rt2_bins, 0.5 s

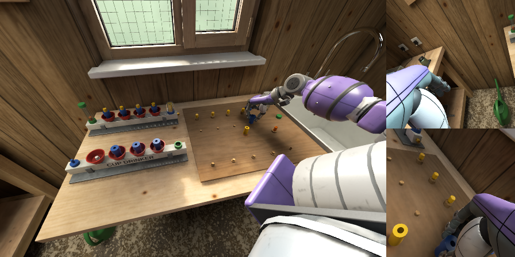R 319 -618 55, 0 0 -100, 100 0 0, 18, tips 15 29 124, 24 60 126, 6 63 126, -10 41 62. L 400 361 341, 0 0 -100, -100 0 0, 96, tips 15 12 123, 21 -106 124, 4 -106 125, -13 -107 122. Base. Head -44 44. Camera 146 -57 475, 52 -50 -70, -69 -72 0

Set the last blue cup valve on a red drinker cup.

0 152 184 166 128 128 155 246 128 130 128 128 128 128 128 127 128 128 129 126 128 128 128 128 128 128 0 128 128 128 128 128 128 128 128 128 128 128 128 128 128 128 128 128
